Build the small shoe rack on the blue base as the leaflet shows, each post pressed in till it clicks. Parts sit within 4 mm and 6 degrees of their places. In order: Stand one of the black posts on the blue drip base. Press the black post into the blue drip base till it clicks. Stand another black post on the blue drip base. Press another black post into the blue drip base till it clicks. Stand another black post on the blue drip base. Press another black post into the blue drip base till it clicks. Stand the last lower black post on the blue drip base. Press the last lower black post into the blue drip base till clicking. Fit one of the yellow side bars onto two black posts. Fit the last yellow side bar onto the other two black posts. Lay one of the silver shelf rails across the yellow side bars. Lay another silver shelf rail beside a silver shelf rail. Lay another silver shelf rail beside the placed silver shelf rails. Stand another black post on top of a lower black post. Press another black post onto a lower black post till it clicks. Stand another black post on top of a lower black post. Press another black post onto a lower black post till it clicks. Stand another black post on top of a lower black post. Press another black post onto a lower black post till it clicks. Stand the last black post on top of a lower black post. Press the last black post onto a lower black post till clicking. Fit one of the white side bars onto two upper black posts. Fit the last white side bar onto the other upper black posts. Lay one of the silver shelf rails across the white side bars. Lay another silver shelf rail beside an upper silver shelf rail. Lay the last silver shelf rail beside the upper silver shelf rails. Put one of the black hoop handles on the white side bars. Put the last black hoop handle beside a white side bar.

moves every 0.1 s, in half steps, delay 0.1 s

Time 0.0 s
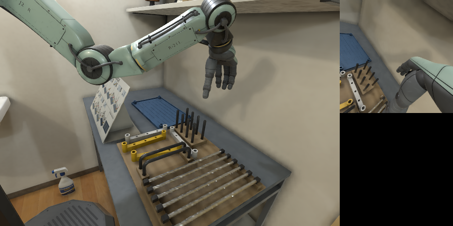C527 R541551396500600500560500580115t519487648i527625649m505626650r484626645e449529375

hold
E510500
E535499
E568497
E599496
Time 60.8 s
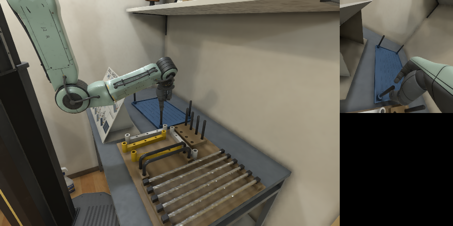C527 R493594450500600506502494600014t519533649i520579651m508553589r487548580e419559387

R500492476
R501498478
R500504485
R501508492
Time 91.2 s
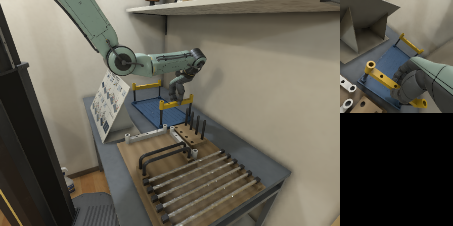C527 R514595464507599490446512583015t519539648i530573650m509573649r487551568e455531407

R500512500
R500510500t501512496i499493498m499493497
R500506500t500504499i500498499m500498499
Rt500499500i500501500m500501500
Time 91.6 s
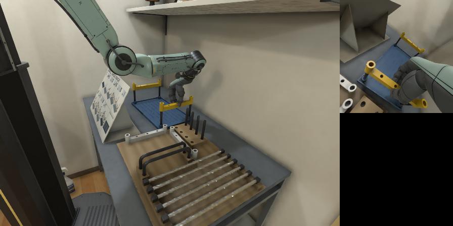C527 R514597464507599490446512583016t519539648i530573650m508573650r487551568e456531407

hold
Rt500499500i500501500m500501500
Ri500501500m500501500
Rt500497500i500503500m500503500
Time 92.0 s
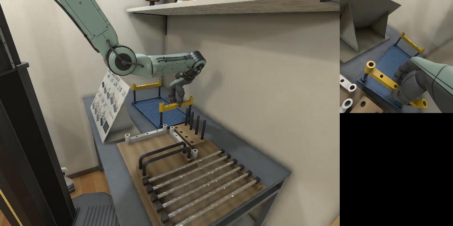C527 R514598464507599490446512583019t519537648i530575650m509575650r487551568e456531407

Rt500493500i500506500m500507500r500499503
Rr500498507
Rt500496500i500504500r500497508
Rr500498508
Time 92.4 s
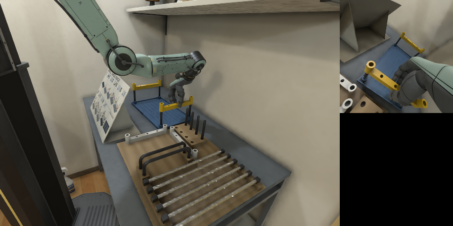C527 R514598464507599490446512583032t519531648i530581650m509582650r487550572e456531407

hold
R500498500r500500503
R500486500
R500474500r500500501
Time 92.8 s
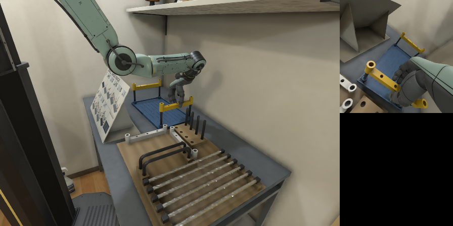C527 R514597464507599490446512583033t519530648i530582650m509582650r487548579e456531407

R500470500500504500500
R499474497501510503500
R501476492501520503500
R505478485499526502500
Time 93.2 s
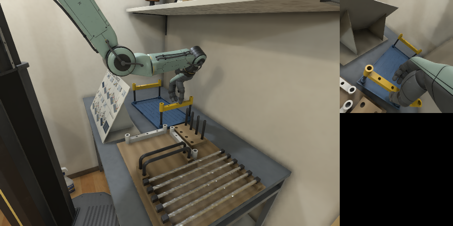C527 R514592464506599490448512585033t519530648i530582650m509582650r487548579e455532406

R506480472498530504500
R510484463500534504500
R510488456500536504500
R512492453498536504500
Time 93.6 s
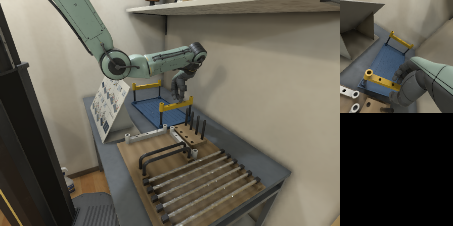C527 R515587458501599489469511594033t519530648i530582650m509582650r487548579e451534402

R513496451498536504500
R513500449498536504500t500501500i500499500m499498500
R512504447498536506500t500504500i500496500m499495500
R514504447498536506500
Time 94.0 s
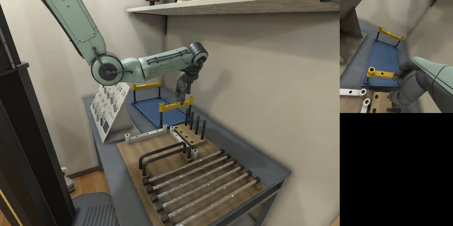C527 R518586447495599489496511599033t519530648i530582650m508582650r487548579e447537396

R514504447497536503500t500504500i500496500m500496500
R515506445497536503500t500499500i501500500m501500500
R515508445498534504500t501504499i500498499m500497499r500500499
R517508446498534504500t500500501i500499500m500499500r500500501
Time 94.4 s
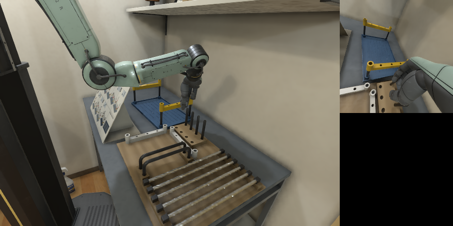C527 R521587434488599490526513596025t519534648i531578650m508577650r487548579e442540390

R515510445497536503500t501500500i499500500r500500501
R516512444497536503500t501506499i500497500m500497499r500501499
R516510444498536504500t500501500i500500501m500501500r500501500
R516510444498536504500t500504500i500499500m500499500r500500499
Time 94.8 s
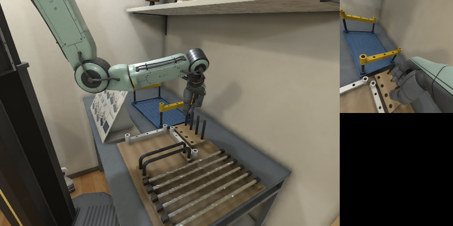C527 R524589424483598493548515587021t520535648i530577650m508575650r487548580e439541387

R515512445497534503500t499498501i500501500m500502501r500500501
R517514446497534503500
R518512444498536504500
R516512444498536504500
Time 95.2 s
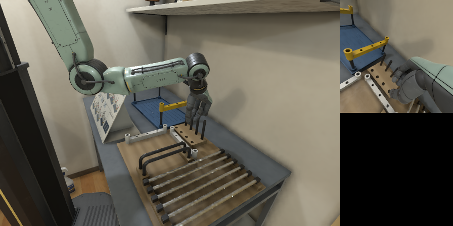C527 R527592411479598497569517570020t520537649i530576650m508576650r487549580e437541384

R516514444496536505500
R515514445496536505500
R516512444497536503500
R516514444497534503500
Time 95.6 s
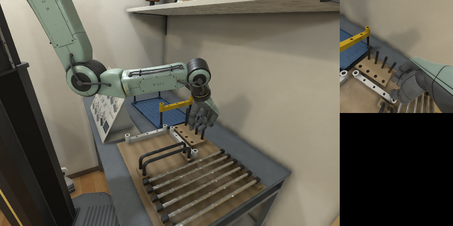C527 R531595399475597502585521548021t520536649i530576650m508576650r487549580e436541382

R516514444497534503500
R514512443497536503500
R514512443497536503500
R514512443496536505500
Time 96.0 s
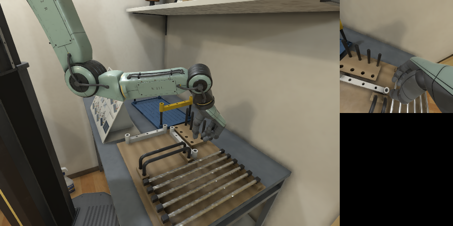C527 R534598387473596508594524523021t520536649i530576650m508576650r487549580e437541380

R514510443496536505500
R514510443497534503500
R514512443497534503500
R511512444498536506500
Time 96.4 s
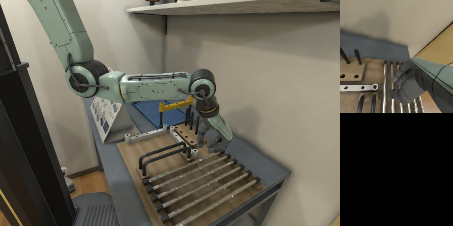C527 R537600374473595513596528496021t520536649i530576650m508576650r487549580e439541378

R512510442496536505500
R512510447497532503500
R505506467497520501500
hold
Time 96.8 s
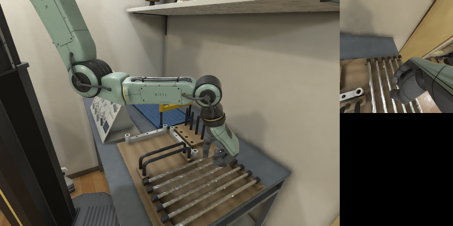C527 R540603362474595519591531471021t519536649i530576650m508576650r487549580e442539376

hold
hold
hold
hold
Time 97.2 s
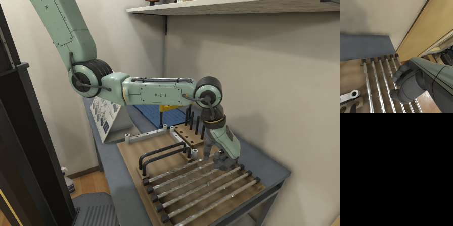C527 R540603361475595519590531468021t519536649i530576650m508576650r487549580e442539375

R506506476499516502500
R510510452498530504500
R510510441498536506500
R508512442498536506500
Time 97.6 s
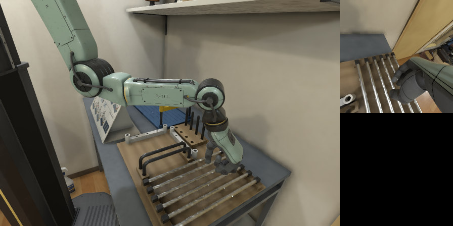C527 R541604356476595522585532458021t519536649i530576650m508576650r487549580e444539374

R509512445496536505500
R508512447496536505500
R508512451497536503500
R504516456497534503500
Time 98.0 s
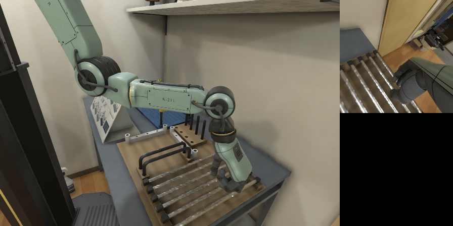C527 R543607344478594527568534436021t519536649i530576650m508576650r487549580e450536371

R503518464497530503500
R502518475497526503500
R501514487497520503500
R500510496497512503500
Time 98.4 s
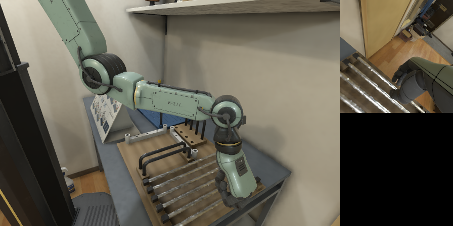C527 R544611336483594530550534421021t519536649i530576650m508576650r487549580e455534368

R500504500499506502500
hold
hold
R501508498
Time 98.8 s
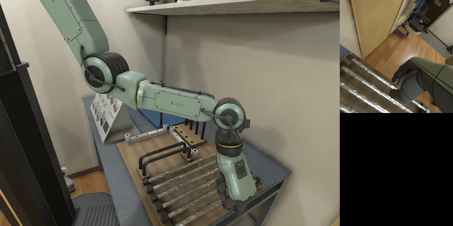C527 R544612335483594530545535418021t519536649i530576650m508576650r487549580e456533368

R502518496
R503520499
R500520500
R500522500
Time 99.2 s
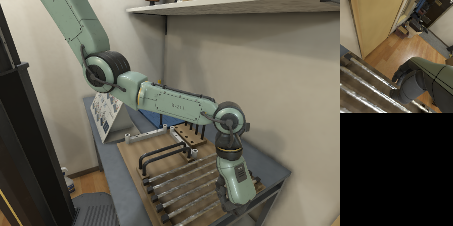C527 R545615335483594530545535418021t519536649i530576650m508576650r487549580e457532367

R500520500
R500518500
R500518500
hold
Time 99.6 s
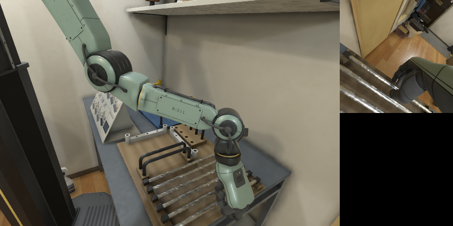C527 R545620335483594530545535418021t519536649i530576650m508576650r487549580e459531367

hold
R499500502
hold
R500500500
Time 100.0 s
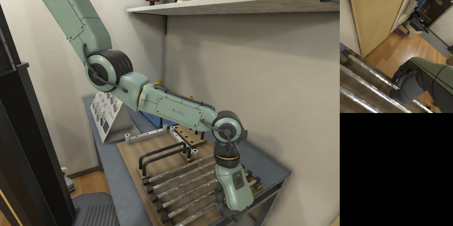C527 R545621335483594530545535418021t519536649i530576650m508576650r487549580e459531367

hold
hold
R501500498
hold
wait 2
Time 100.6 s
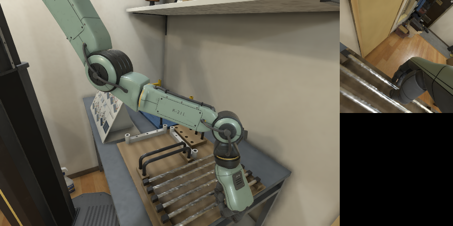C527 R545621334483594530545534418021t519536649i530576650m508576650r487549580e459531367

Rt500504500i500498500m500496500
Rt500505500i500496500m500495500
Rt500505500m500495500
Rt500505500i500496500m500495500
Rt500500499i500496500m500495500
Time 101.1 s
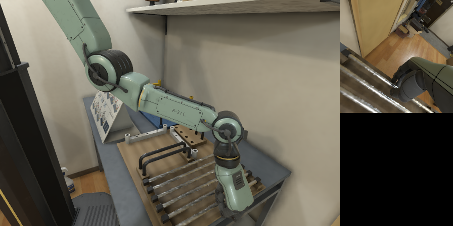C527 R545621334483594530545534418012t520541649i530573650m508571650r487549580e459531367

Rt500499500i500496500m500495500
Ri500496500m500500499
Ri500496500
Ri500495500
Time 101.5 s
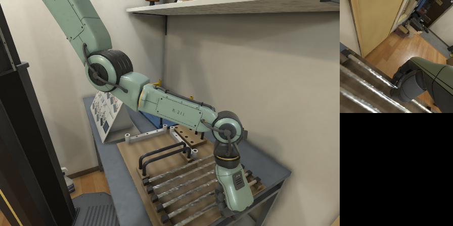C527 R545621334483594530545534418011t519539649i531568650m508569650r487549580e459531367

Rt500505499i500499500m500498500
Rt501512497i499497499m500495499r500500497
Rt502518494i499495497m500492497r500500496
R500496500t502518494i498492496m499492496
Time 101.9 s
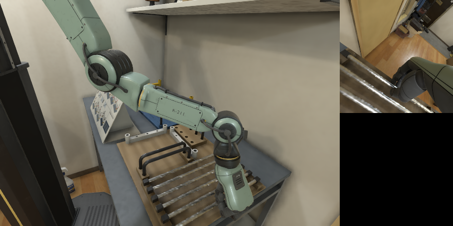C527 R545621334483594530545534418007t520541649i531568650m508568650r487549578e459531367

R500492500i498491496m499491496r500500497
R500490500r500500497
R500488500i499491497r500500497
R500488500r500500497
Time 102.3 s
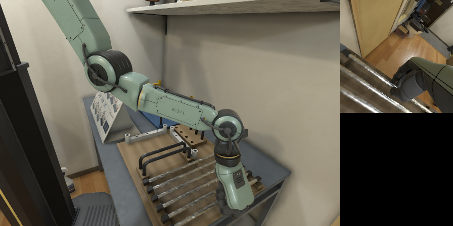C527 R545619334483594530545534418007t520542648i530567650m508568650r487549574e458531367

R500488500r500501497
R500488500
R500486500r500501497
R500482500
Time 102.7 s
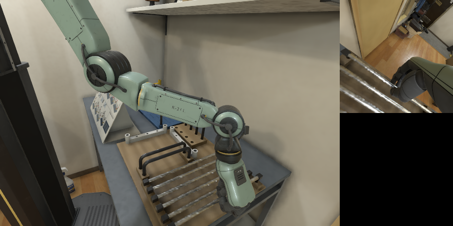C527 R545616334483594530545534418007t520542648i531567650m508567650r487550571e458532367

R500474500r500501497
R500468500
R499468502
R500476500
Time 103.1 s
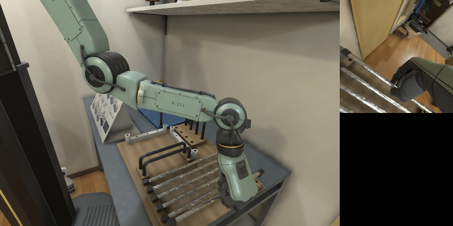C527 R545611334484594530545534418007t520542648i531567650m508567650r487551568e456533367

R500488500
hold
hold
hold
hold
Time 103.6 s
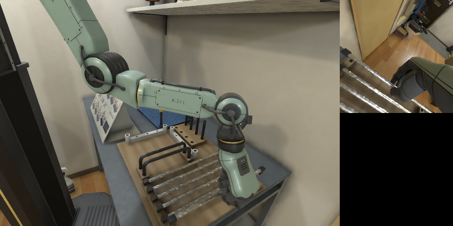C527 R545608334483594530545534418007t520542648i531567650m508567650r487551568e456533368

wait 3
R501494498499494497500
R501490498500488496500
R494490515500482496500
R483492539500476496500
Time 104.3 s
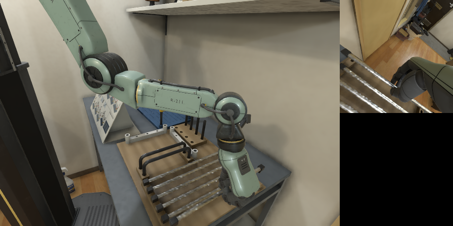C527 R545607334483594529549533420007t520542648i531567650m508567650r487551568e455533368

R472482564499474493500
R465466581499476493500
R459460589500476496500
R461458590502476496500
